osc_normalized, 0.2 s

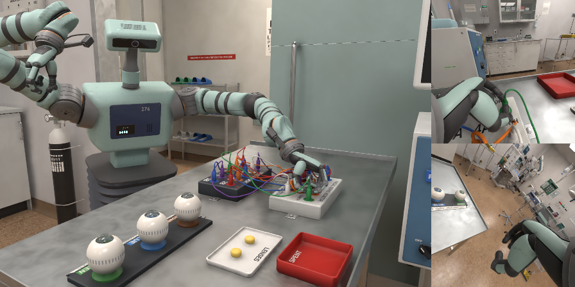R 479 -300 1141, 0 0 -100, 76 -65 0, 10, tips 14 23 90, 15 56 92, 5 36 62. L 806 222 911, 45 -48 -75, -75 -66 -3, 1, tips 14 -29 91, 16 -48 93, 6 -38 53. Base. Camera 1361 -317 1194, -86 46 -21, 47 88 0

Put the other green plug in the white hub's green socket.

[0.000, 0.000, 0.000, 0.000, 0.000, 0.000, 0.74, 0.000, 0.000, 0.000, 0.000, 0.000, 0.000, 0.000, 0.000, 0.000, 0.004, -0.002, 0.010, 0.000, 0.000, 0.000, 0.99, 0.000, 0.000, 0.000, 0.001, -0.001, 0.006, 0.000, 0.000, 0.000, 0.000, 0.000, 0.000]
